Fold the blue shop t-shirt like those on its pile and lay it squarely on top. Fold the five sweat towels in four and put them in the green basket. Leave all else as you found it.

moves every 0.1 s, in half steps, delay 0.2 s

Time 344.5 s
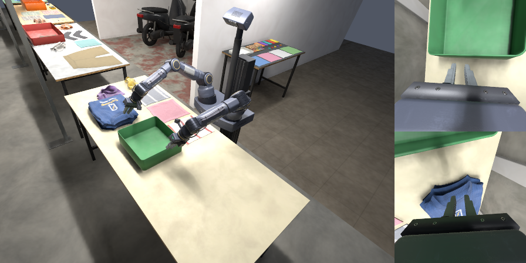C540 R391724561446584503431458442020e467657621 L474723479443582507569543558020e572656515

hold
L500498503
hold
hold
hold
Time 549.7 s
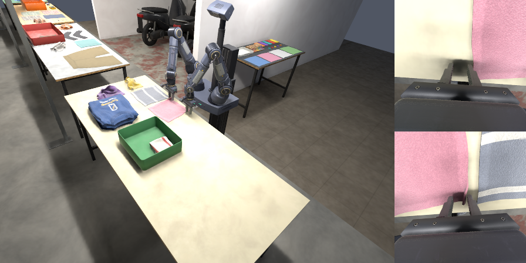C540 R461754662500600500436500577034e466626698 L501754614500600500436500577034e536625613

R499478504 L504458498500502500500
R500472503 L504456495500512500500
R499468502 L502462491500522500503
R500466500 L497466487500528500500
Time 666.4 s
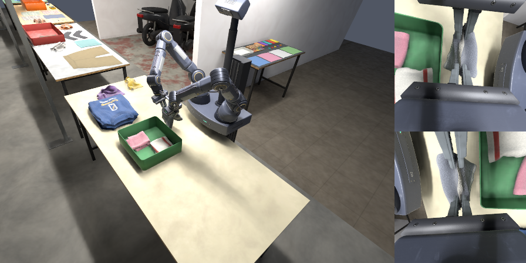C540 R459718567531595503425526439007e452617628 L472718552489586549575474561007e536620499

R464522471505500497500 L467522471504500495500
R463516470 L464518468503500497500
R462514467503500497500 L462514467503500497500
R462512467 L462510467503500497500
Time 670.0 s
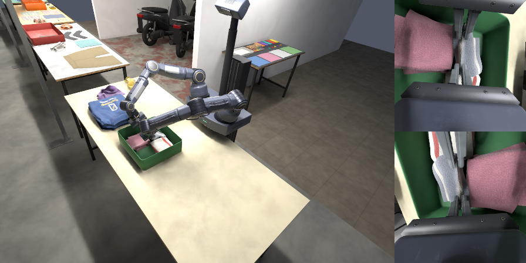C540 R427744539540591512428539442007e435656596 L439744524498582557572461558006e511660495

R495506496 L497506495
hold
hold
hold
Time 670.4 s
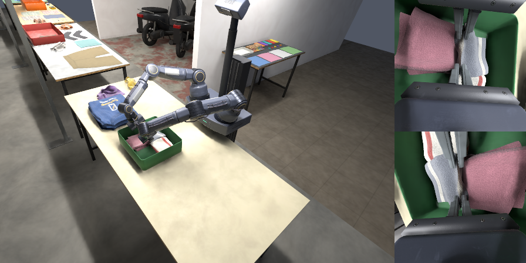C540 R425747537540591512428539442007e435660593 L437747522498582557572461558006e509664496

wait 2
R503494503 L503494503
R506488505 L506488505
R509480508 L511480506
R515474510 L514474508
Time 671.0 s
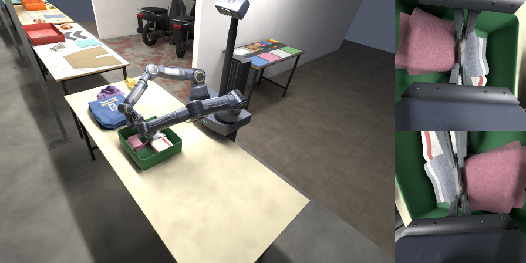C540 R425747537540591512428539442007e435660593 L437747522498582557572461558006e509664496

R518468512499500502500 L518468512
R519464515 L522462515499500502500
R520462516 L522460515
R522464515 L522464515
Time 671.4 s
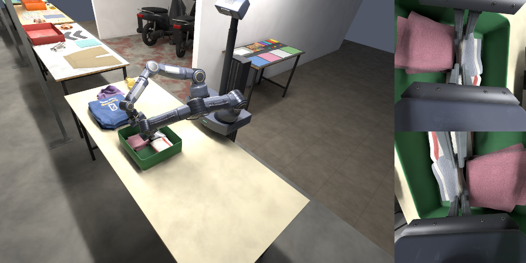C540 R427742539539591512428538442007e435654596 L440742524498582557572462558006e511659495

R520462516500498500500 L522464515
R520462516 L522462515500500500500
R522464515500500500500 L522462515
R522464515 L522462515
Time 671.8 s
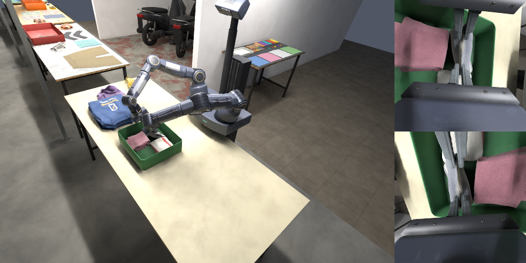C540 R431734542539592511428538441007e436646601 L444734527497583556572463559006e516650494

R522462515 L522462515
R522462515 L522464515
R523464516 L525466517
R526468518 L527468517
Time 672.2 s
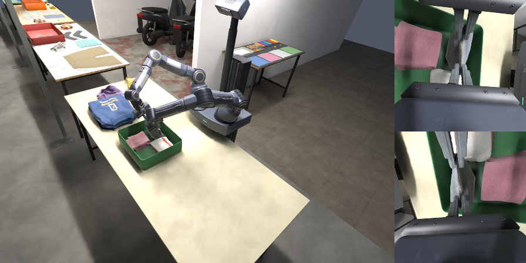C540 R435728545538592511428537441007e438640605 L447727529497583556572463559006e520642493

R531476522 L529474521
R531482525501500498500 L532482524501500498500
R533486526e505486522 L536486526503500497500
R534488528503500497500 L536488526
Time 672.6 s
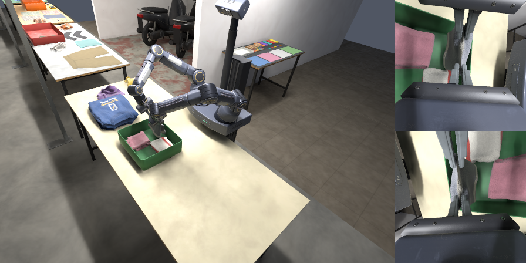C540 R440720549538592511428537441007e441633610 L453720534497583556572463559006e524635494

R534490528 L536490526503500497500
R534494528503500497500 L534494525
R532506524 L531506522
R523518519 L525518517501500498500
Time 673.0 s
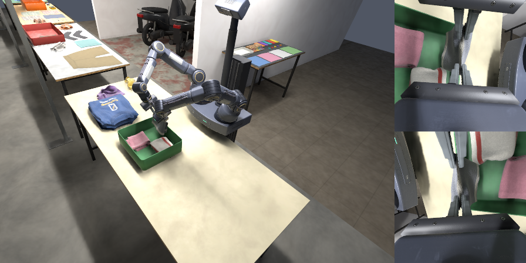C540 R447718555540591512429539442007e442629615 L460718539498582557571461558006e528631494

R516526513 L517528511
R509528508 L511530506
R505524504 L506522502
R502514501 L504514501
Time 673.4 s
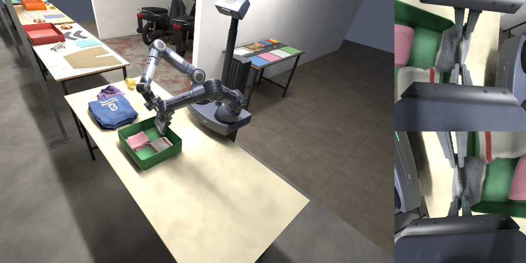C540 R452721559541591512429540442007e443628617 L464721543499581558571460558006e529630493

hold
R503500500
hold
hold
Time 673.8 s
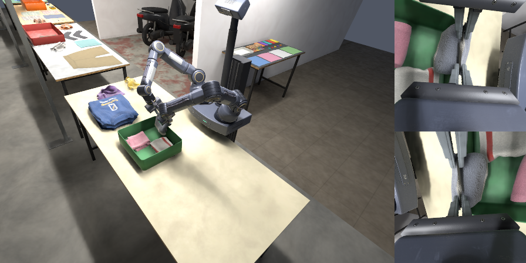C540 R452725559541590512429540442007e442630617 L465725544499581558571460558006e528632493

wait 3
R500500500503500500500 L500500500
R498500499 L497500497
R495500496 L495502493501500498500
R492502494501500498500 L493502492
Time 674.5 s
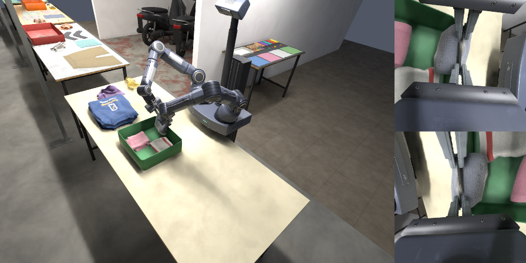C540 R452725559541590513429540442007e442630616 L465725544499581558571460558006e528632493

R489504491 L490502490501500498500
R486504489501500498500 L489504488500500497500
R486504489501498498500 L487504487
R486504489501498498500 L486502489501500498500
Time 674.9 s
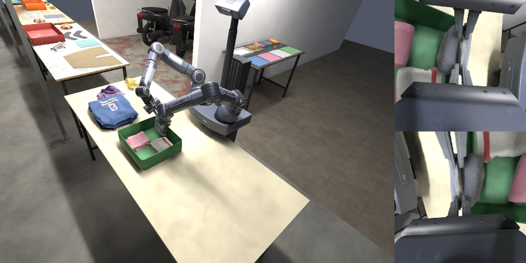C540 R450726557542590514429541443007e441632615 L463725542499581559570459558006e527634492

R489502491501500498500 L488502490503500497500
R491502492 L492504491
R494500495501500498500 L495502493
R497500497 L498500496
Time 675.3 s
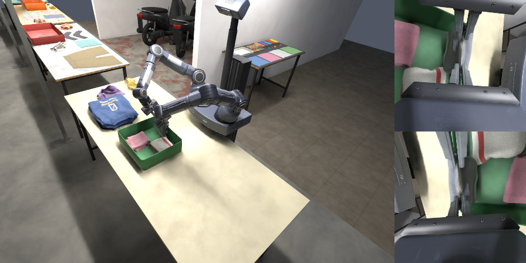C540 R447727555543589514430543443007e439635612 L459726539501581559570457557006e524637492

R500500497
hold
R502498501
hold
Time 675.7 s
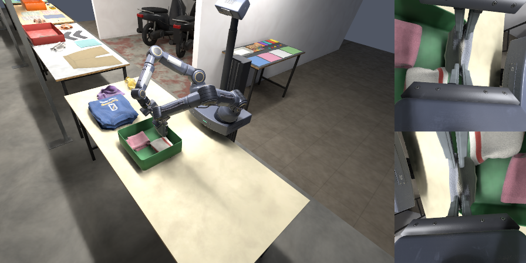C540 R446727554544589515430544443007e439636611 L458727538501580559569457557006e523638492

hold
hold
hold
hold
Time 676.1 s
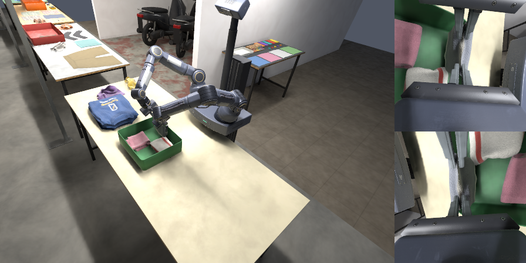C540 R446727554543589515430543443007e439636611 L458727538501580559569457557006e524638492

hold
R500500500 L501500498
R497502497503500500500 L497502497501500498500
R492506494 L492506494
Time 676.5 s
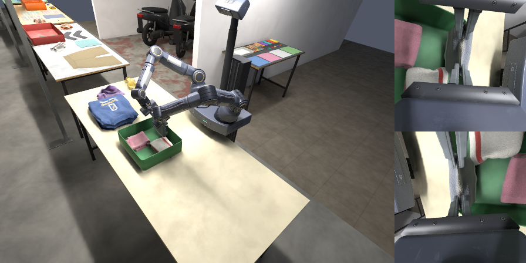C540 R446727554543589515430543443007e439636611 L458727538501580559569457557006e524638492

R489510491501500498500 L488510490501500498500
R486512489501500498500 L484512487
R483512486503500497500 L483512486503500497500
R480512484 L481510485
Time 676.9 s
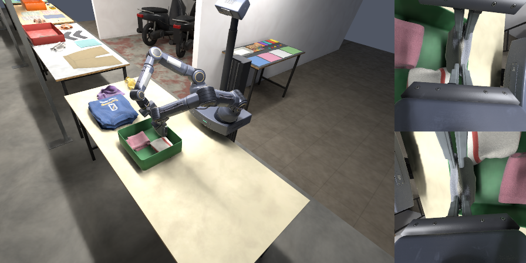C540 R444728552544588516431544443007e438638609 L456728537502580560569456557006e522641492

R480512487 L481512485501500498500
R482512488501500498500 L481512485
R481512485 L481514485501500498500
R483516486 L484516485
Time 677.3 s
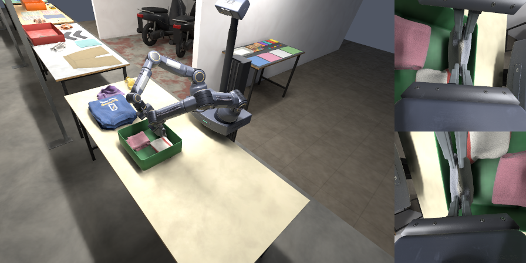C540 R440731549545588516431546444007e437643605 L452731534503579561569454556006e518646493

R484518487 L486518486
R486520489 L487520487
R486520489 L487520487
R486522489 L489520488
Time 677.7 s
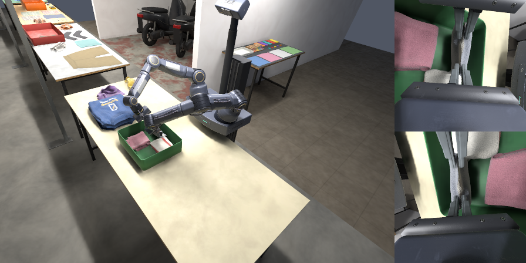C540 R436735546546587517432547444007e436648601 L448735530504579562568453556006e515651493

R488522490 L488522490
R488522490 L486522489
R486520489 L487520487
R487520487 L487520487
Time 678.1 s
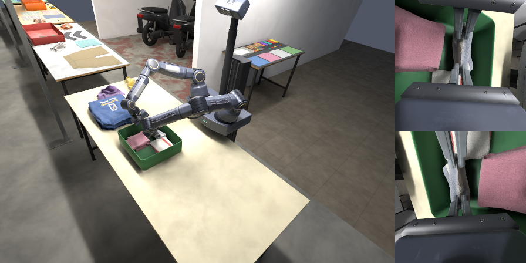C540 R433739543546587517432547444007e435653597 L445739528504579562568453556006e512657494

R486518486 L486518486
R483516486 L484516485
R481514485500500503500 L481514485499500502500
R484510487 L484510487
